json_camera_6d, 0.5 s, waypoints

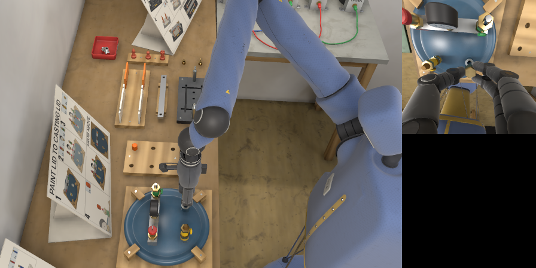R -44 183 1481, -8 63 78, 0 -78 63, 12, tips 0 -18 175, 15 17 177, -15 17 177. Base. Camera 1389, 7 -63 -77
{"arm": {"position": [-0.044, 0.183, 1.481], "rotation": [-0.997, -0.050, -0.059, 0.001, -0.777, 0.629], "gripper": 0.012, "thumb": [0.000, -0.018, 0.175], "index": [0.015, 0.017, 0.177], "middle": [-0.015, 0.017, 0.177]}, "base": [0.000, 0.000, 0.000]}

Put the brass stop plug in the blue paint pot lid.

{"arm": {"position": [-0.044, 0.186, 1.484], "rotation": [-0.997, -0.039, -0.060, -0.008, -0.769, 0.639], "gripper": 0.000, "thumb": [0.000, 0.007, 0.162], "index": [0.015, -0.004, 0.168], "middle": [-0.015, -0.005, 0.168]}, "base": [0.000, 0.000, 0.001]}
